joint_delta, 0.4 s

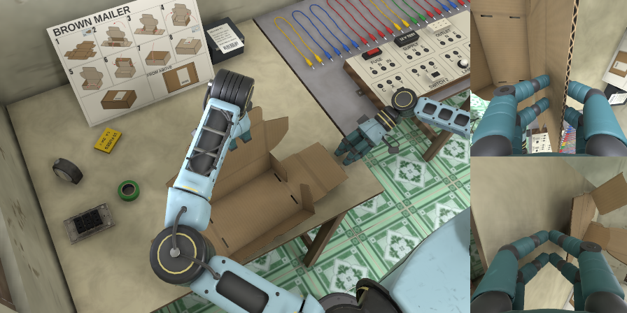R joints 26 51 -45 78 116 -67 -95, 452 -199 33, 0 82 -57, 0 57 82, 0, tips 18 -6 131, 19 7 130, -19 7 130, -19 -6 131. L joints 83 34 -71 88 79 -92 -128, 558 124 260, 18 -12 -98, 98 3 18, 0, tips 18 8 127, 19 -5 127, -19 -5 127, -19 8 128. Torso joints 757. Base. Camera 94 435 1098, 42 -30 -86, -53 -85 3

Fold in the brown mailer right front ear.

R500500500500499501500500t500502499i500496499m500497499r500504498 L493527518508518509483500t500485492i500524485m500524484r500472481 B500500500
